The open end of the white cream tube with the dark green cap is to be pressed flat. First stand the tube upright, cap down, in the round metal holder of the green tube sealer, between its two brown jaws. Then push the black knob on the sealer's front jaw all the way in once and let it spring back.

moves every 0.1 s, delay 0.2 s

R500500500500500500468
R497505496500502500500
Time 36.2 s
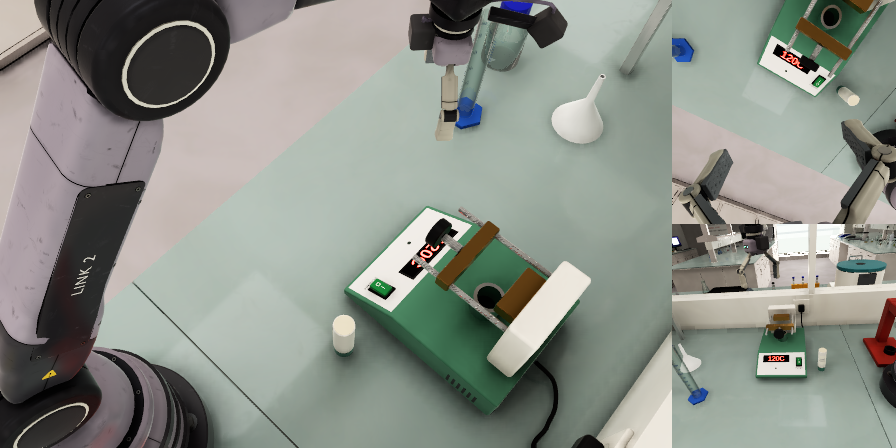C563 R524631355501600500504500400092

R493513489500505500500
R489521482500509500500
R486528476500512500500
R484533472500514500500
R483534471500514500500
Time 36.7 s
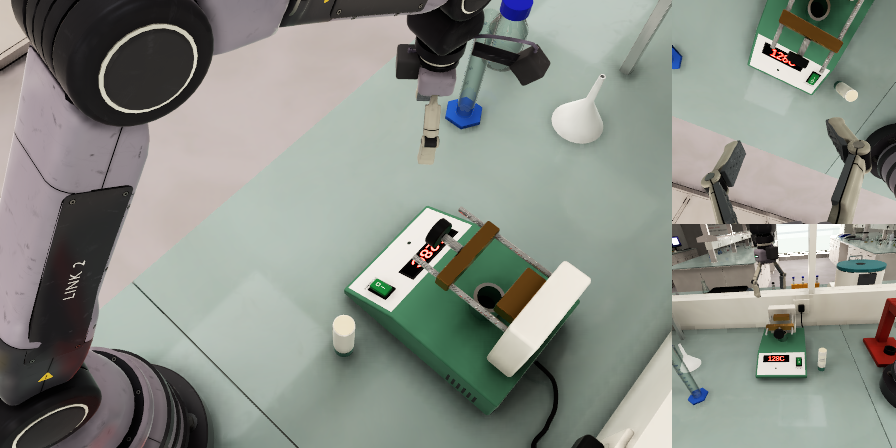C563 R520640347500600500491500400064

R482535470500515500500
R482535470500515500500
R482535470500514500500
R482535470500514500500
R482535471499515501500
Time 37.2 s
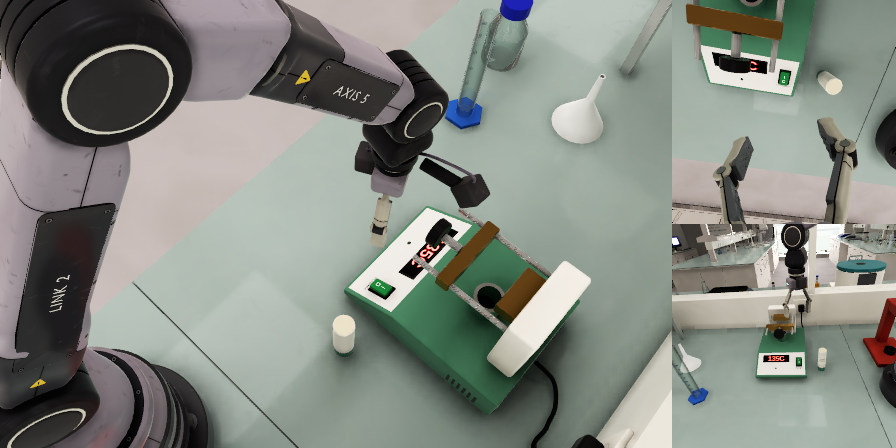C563 R510660331501600501464501407060

R482535471499515501500
R485537474500515500500
R488539480500514500500
R492535488500512500500
R496527495500509500500
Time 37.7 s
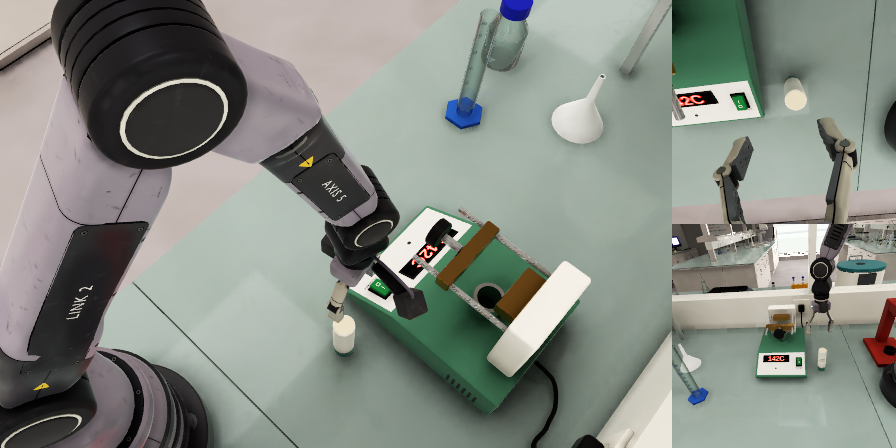C563 R501680316500600500439500420060

R499517498500505500500
hold
hold
hold
R500500500
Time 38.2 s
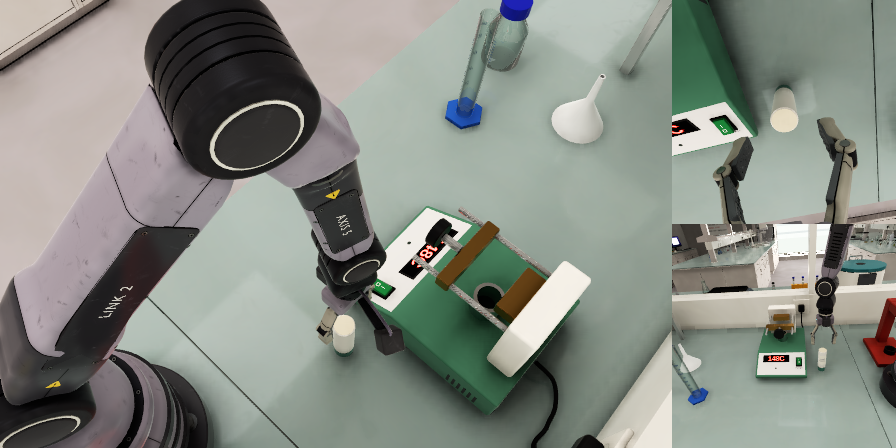C563 R500688315500600500433500426060

R500502500
R499510501
R499518501
R499523500
R499524500
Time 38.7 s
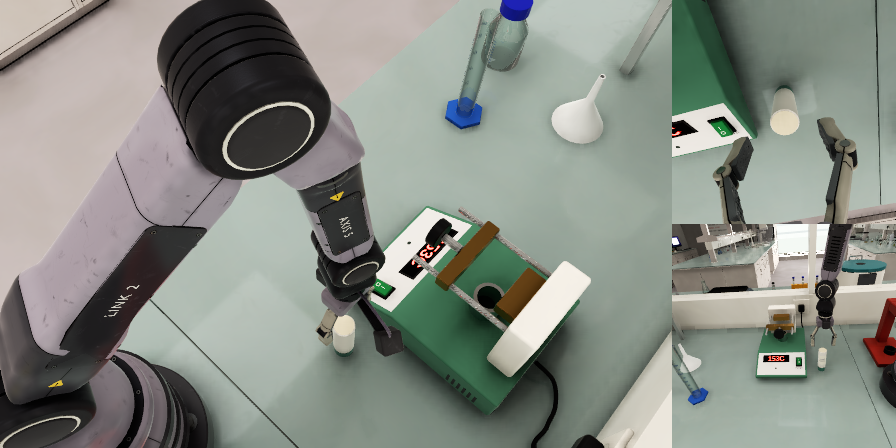C563 R500692315500600500433500426060

R500521500
R500516500500500500460
R500510500500500500460
R500503500500500500460
R500500500500500500460
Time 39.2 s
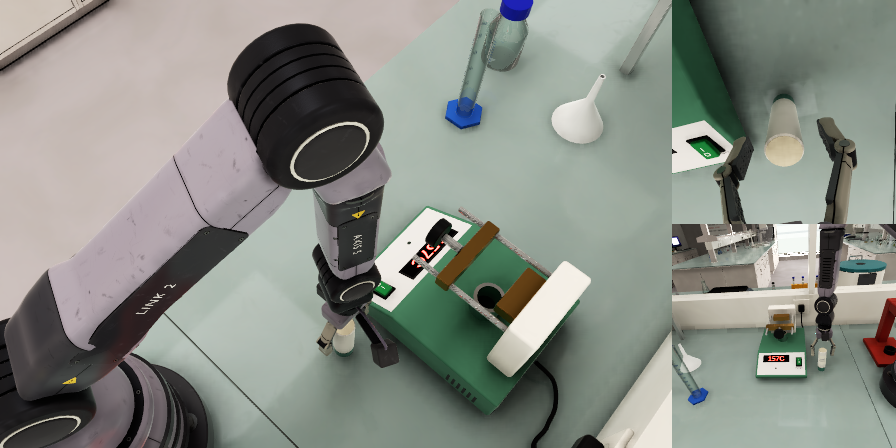C563 R500702315500600500433500426054

R500500500500500500460
R500500500500500500462
hold
hold
hold
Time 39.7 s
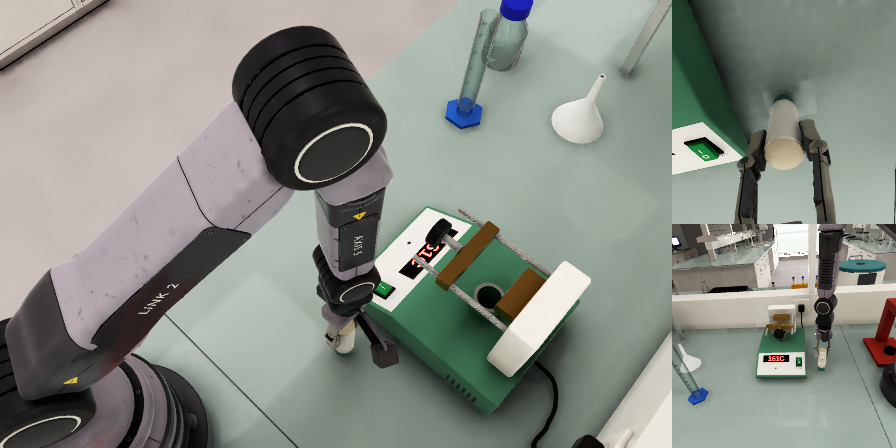C563 R500702315500600500433500426029

R500489500
R500476500
R500464500
R500455500
R501451500
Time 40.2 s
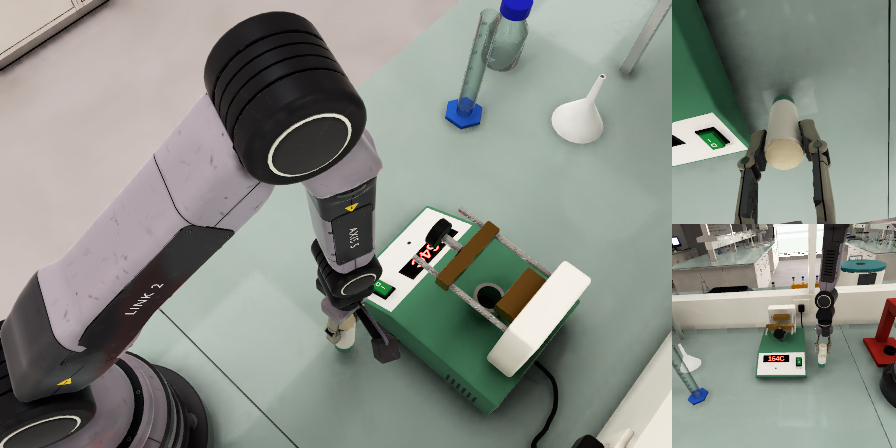C563 R500693315500600500433500426029

R504450501
R510452502
R515454504
R523458506
R531463507
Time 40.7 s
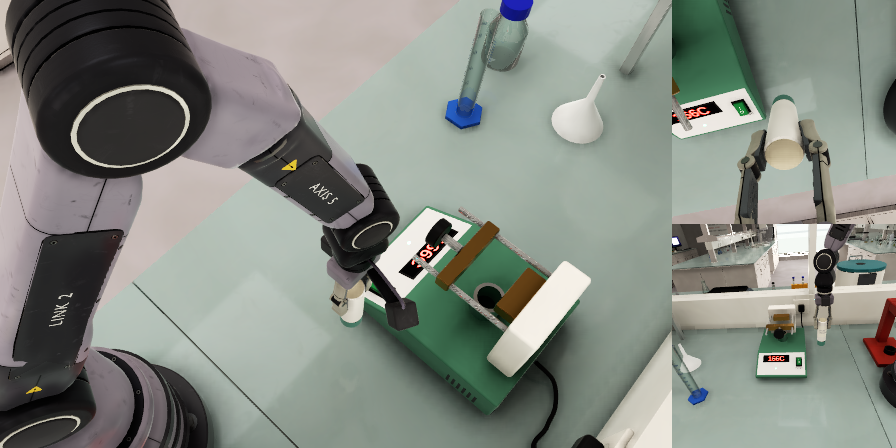C563 R504666316500600500433500426029

R539471509
R544480510
R546489511
R548495511
R548499511
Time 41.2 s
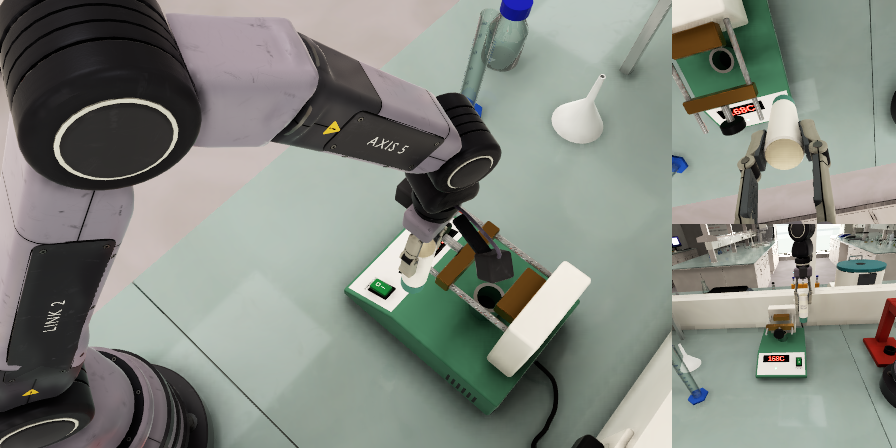C563 R525652321500600500433500426029

R544501510
R535501508
R524501505
R513501503
hold
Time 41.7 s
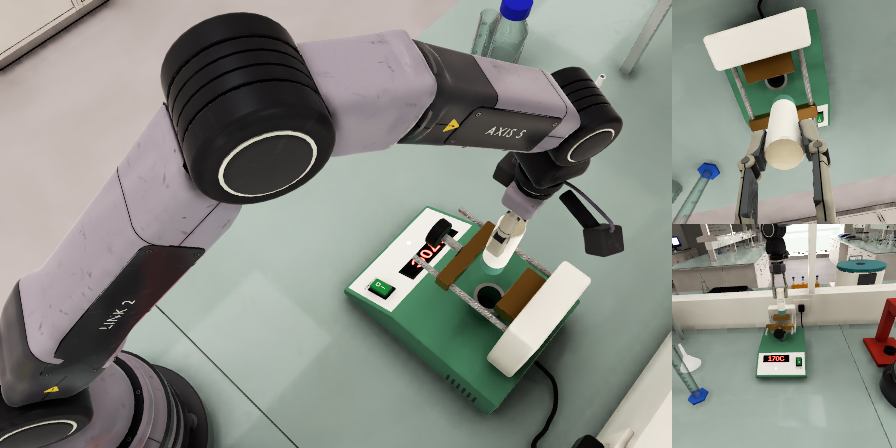C563 R546652326500600500433500426029

hold
hold
R500508499
R501517499
R501525499
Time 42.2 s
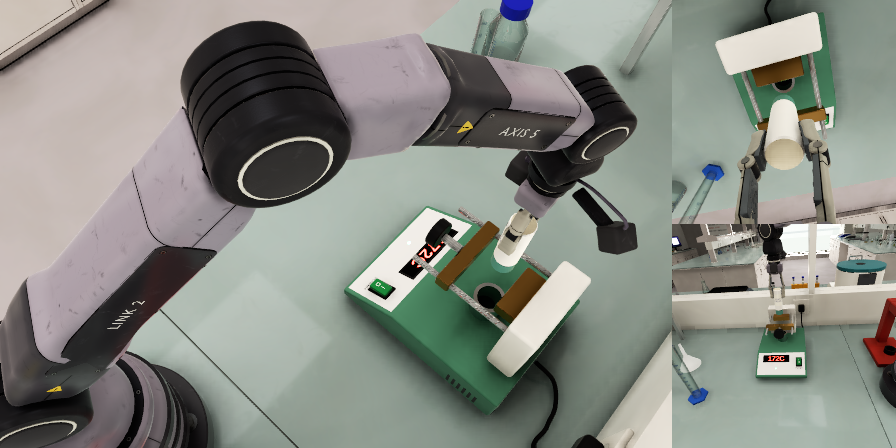C563 R548653326500600500433500426029

R501529498
R501531498
R502528498
R501524498
R501517499
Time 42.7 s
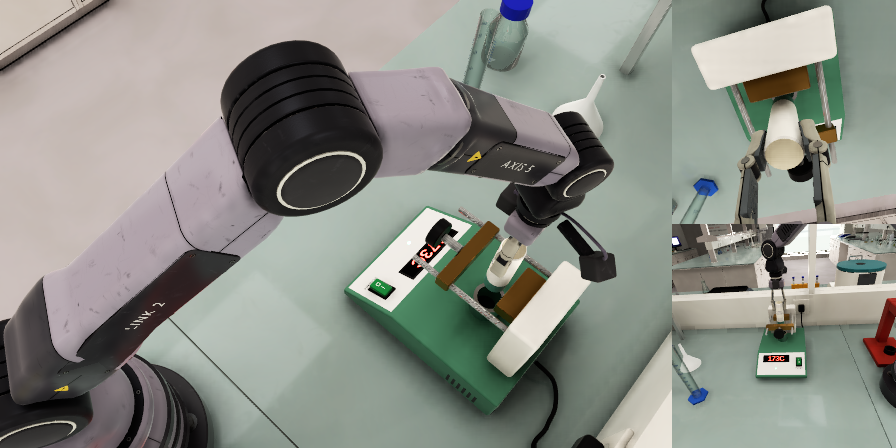C563 R548668325500600500433500426029

R500509500
hold
R500500500
hold
hold
R500503500
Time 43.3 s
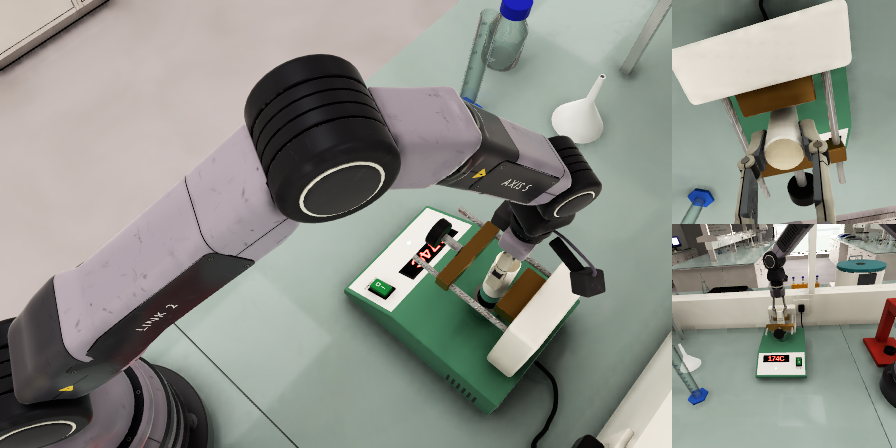C563 R549673325500600500433500426029

R500506499
R500510499
R500512500
R500516500
R500519500
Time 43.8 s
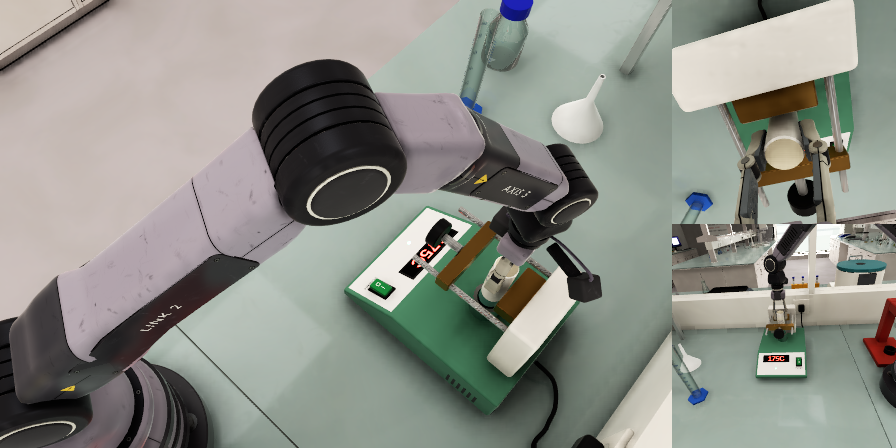C563 R549677324500600500433500426029

R500516500
R500511500
R500506500
hold
hold
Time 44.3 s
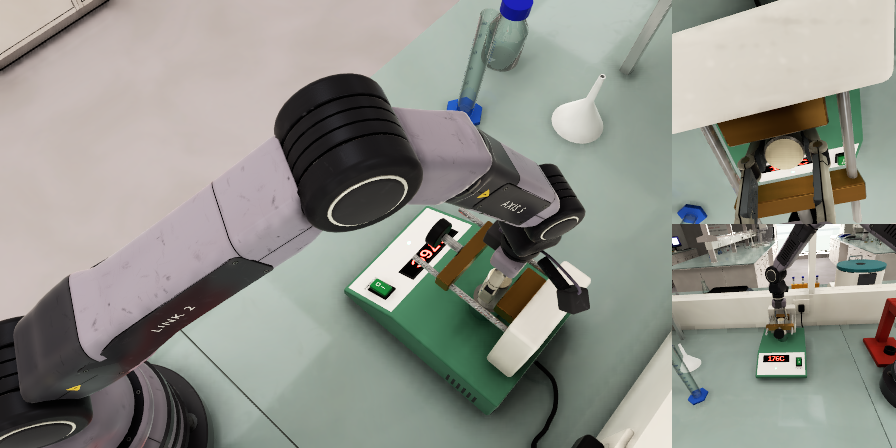C563 R549685324500600500433500426029

R500500500500500500513
hold
hold
hold
R500499500
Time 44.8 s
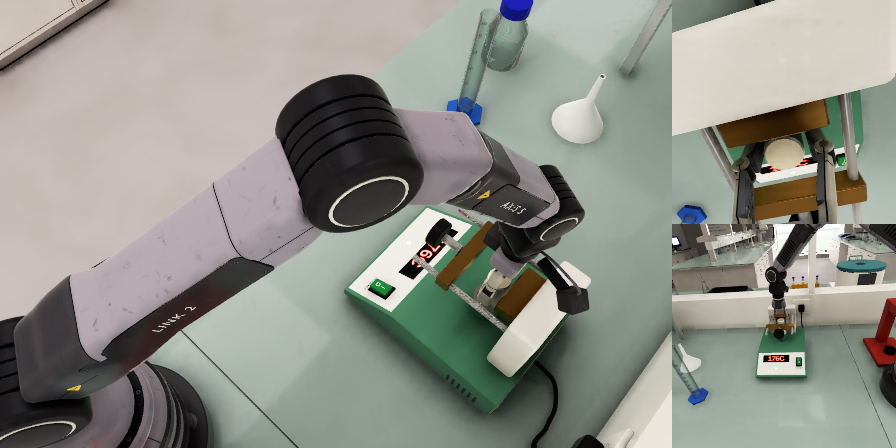C563 R549685324500600500433500426042

R500490500
R500479501
R499471502
R497468503
R491473508
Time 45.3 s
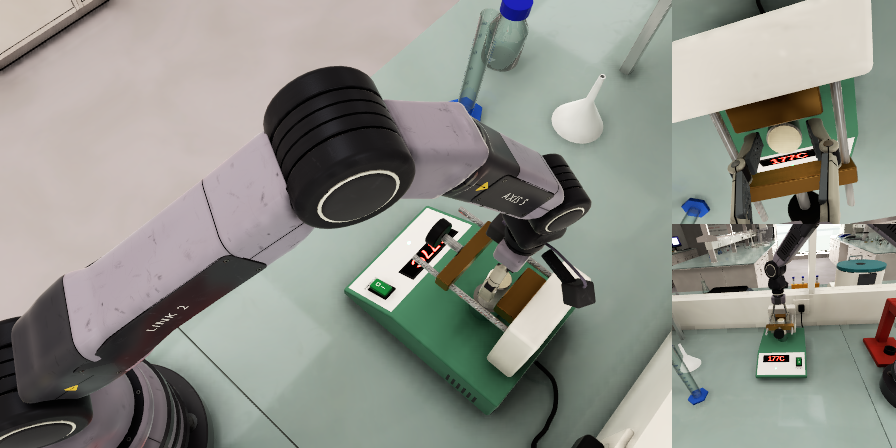C563 R548677325500600500433500426042

R485482514500500500460
R477491521500500500460
R469497527500500500460
R467499529
R468500529
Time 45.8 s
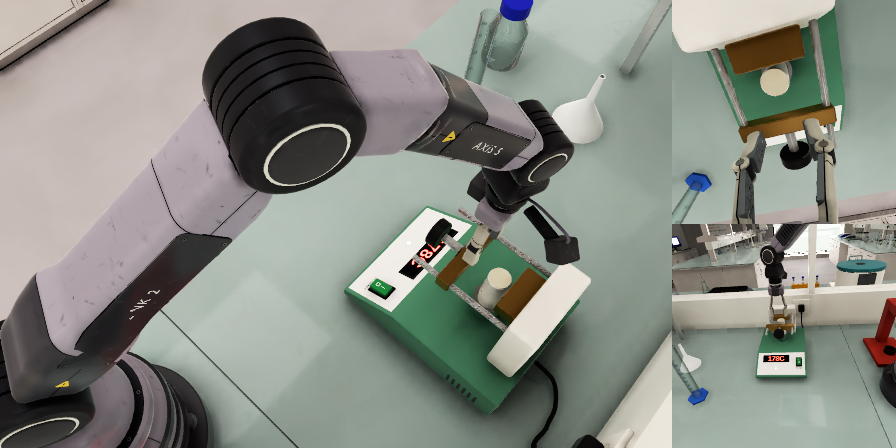C563 R538668334500600500433500426028

R473505524
R480511517
R489519510
R495525505
R499524501
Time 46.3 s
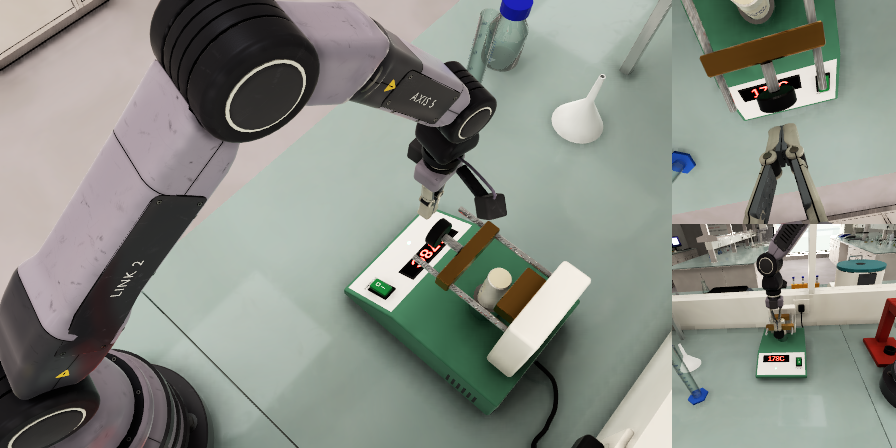C563 R526673345500600500433500426000

R500520499
R500512499
hold
hold
hold
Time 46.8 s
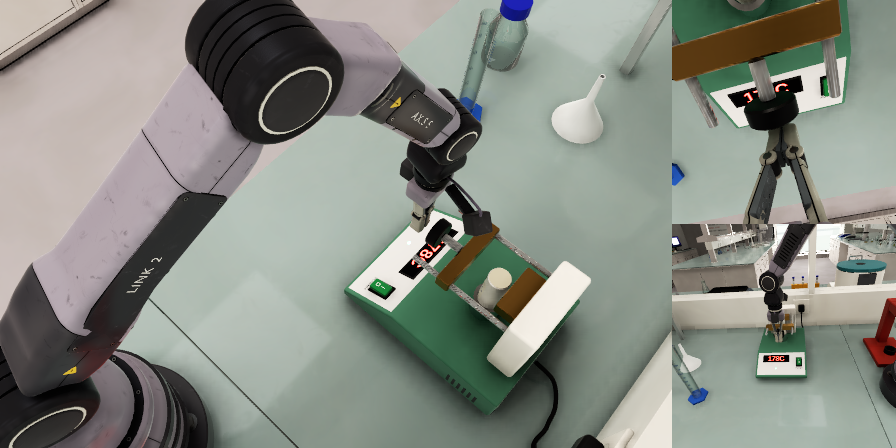C563 R525681346500600500433500426000

R506500496
R511500492
R512500490
R512500490
R512500490
R510500491
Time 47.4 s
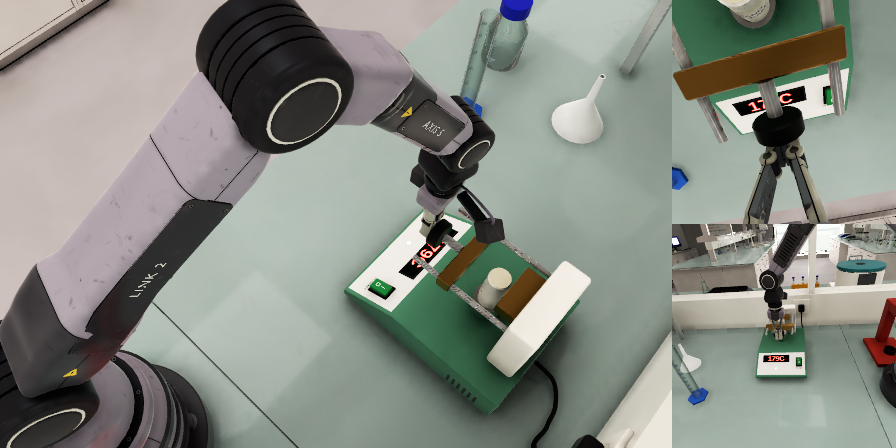C563 R529681342500600500433500426000

R508500493
R507500494
R505500496
hold
hold
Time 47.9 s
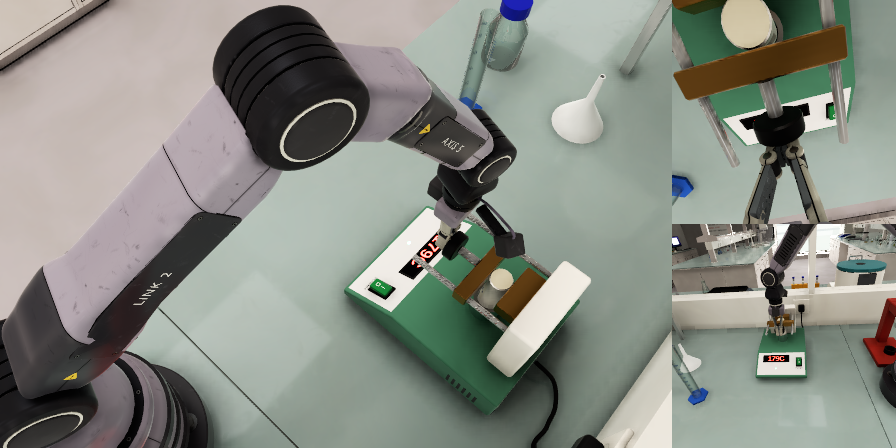C563 R533681339500600500433500426000

hold
hold
hold
hold
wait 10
R498500503
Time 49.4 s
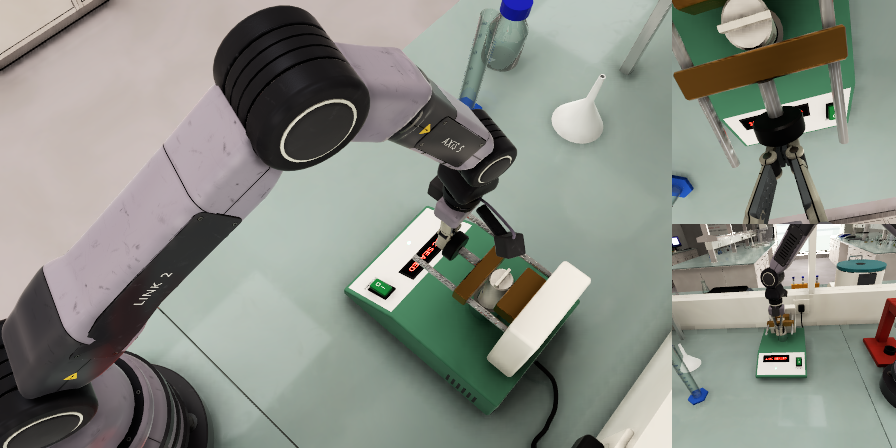C563 R533681339500600500433500426000

R491500509
R486500513
R484499514500500500540
R483496515500500500540
R484490515500500500540
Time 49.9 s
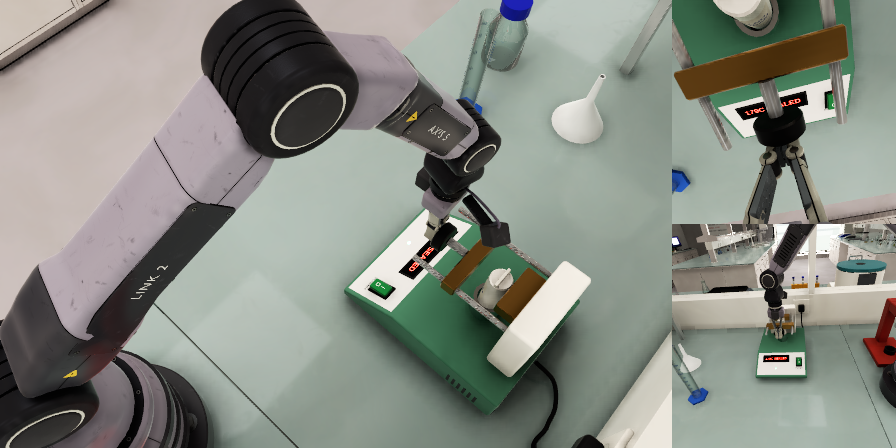C563 R528681344500600500433500426000

R487481511500500500540
R492471507500500500540
R495463505500500500540
R497461504500500500540
R498468502500500501540
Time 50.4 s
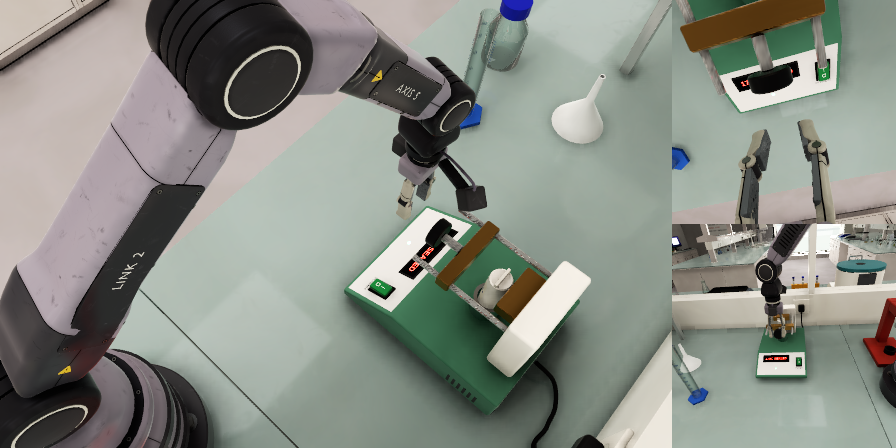C563 R522668349500600500433500426037

R498477501500500501540
R499489501500500500538
R500497500
hold
hold
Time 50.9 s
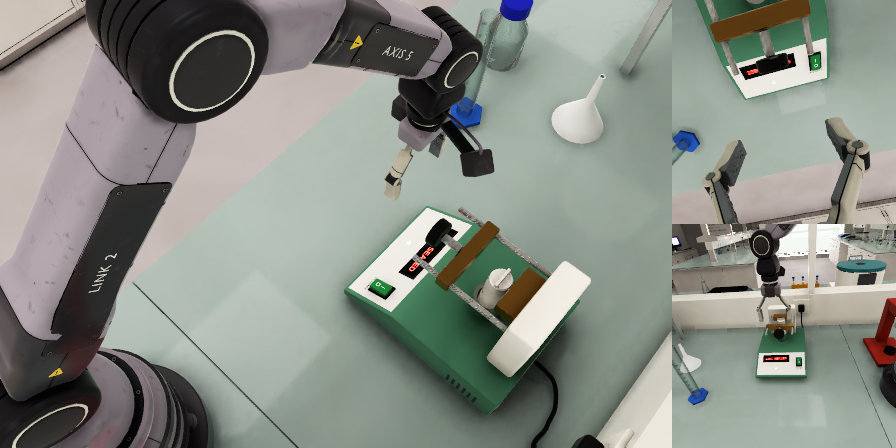C563 R521658350500600500433500426081

hold
hold
hold
hold
hold
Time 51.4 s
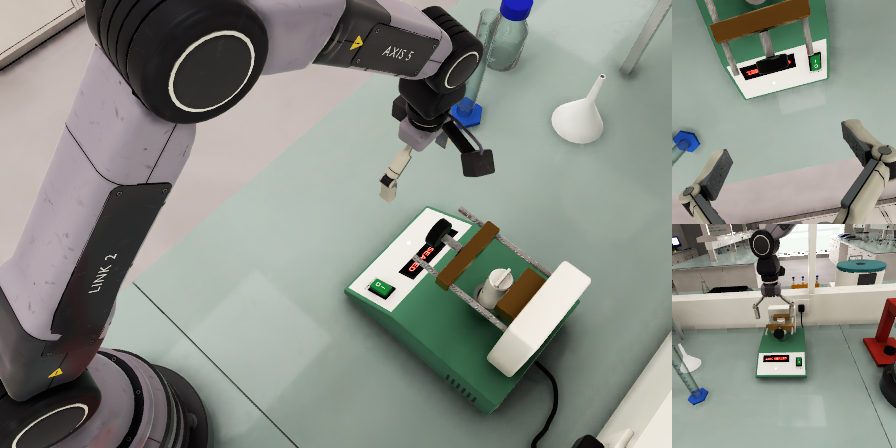C563 R521658350500600500433500426092

hold
hold
hold
hold
hold
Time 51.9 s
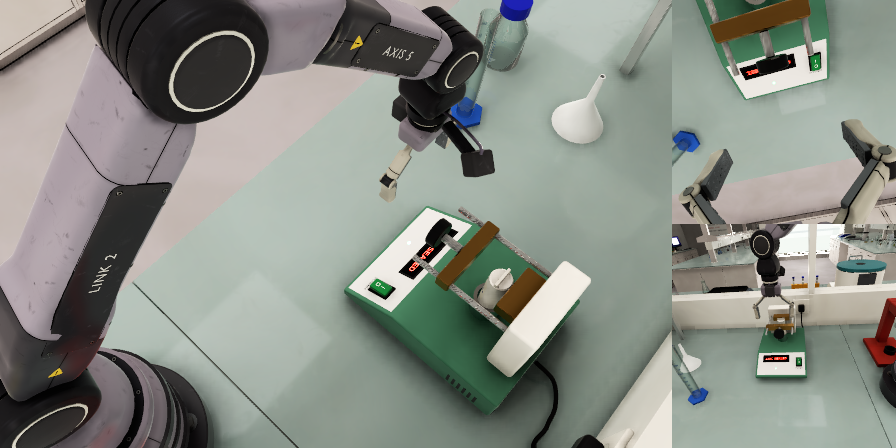C563 R521658350500600500433500426092

done
